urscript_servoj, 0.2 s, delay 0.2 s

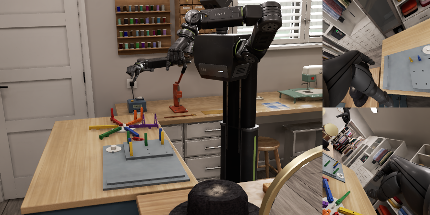R joints 114 133 -119 119 150 -43 -84, 338 -419 248, 60 37 -71, 60 38 71, 12, tips 13 22 104, 12 57 106, 5 37 62, -8 34 55, -18 32 50. L joints 133 44 -117 106 86 -68 64, 544 173 383, 0 1 -100, -100 -3 0, 60, tips 13 11 103, 13 -88 104, 5 -37 63, -8 -34 56, -18 -33 50. Torso joints 872. Base. Camera 1462 1163 557, -62 -74 -24, -76 65 -4
servoj([1.9866, 2.3298, -2.0690, 2.0684, 2.6255, -0.7488, -1.4607]) # right
rq_move(217) # right
set_thumb([0.013, 0.022, 0.104]) # right
set_index([0.012, 0.057, 0.106]) # right
set_middle([0.005, 0.037, 0.062]) # right
set_ring([-0.008, 0.034, 0.055]) # right
set_little([-0.018, 0.032, 0.050]) # right
servoj([2.3138, 0.7619, -2.0464, 1.8568, 1.5069, -1.1836, 1.1095]) # left
rq_move(65) # left
set_thumb([0.013, 0.011, 0.103]) # left
set_index([0.013, -0.088, 0.104]) # left
set_middle([0.005, -0.037, 0.063]) # left
set_ring([-0.008, -0.034, 0.056]) # left
set_little([-0.018, -0.033, 0.050]) # left
set_torso([0.872])
set_base([0.000, 0.000, 0.0000])

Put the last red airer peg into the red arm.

servoj([1.9856, 2.3303, -2.0678, 2.0681, 2.6265, -0.7504, -1.4599]) # right
set_thumb([0.012, 0.022, 0.105]) # right
set_index([0.012, 0.056, 0.105]) # right
set_middle([0.005, 0.037, 0.061]) # right
set_ring([-0.008, 0.033, 0.055]) # right
set_little([-0.017, 0.033, 0.050]) # right
servoj([1.9901, 0.3487, -2.0456, 1.8239, 1.0410, -1.2050, 1.8228]) # left
set_thumb([0.013, 0.010, 0.103]) # left
set_index([0.013, -0.089, 0.104]) # left
set_middle([0.006, -0.036, 0.063]) # left
set_little([-0.018, -0.033, 0.051]) # left
set_base([0.000, 0.000, -0.0001])
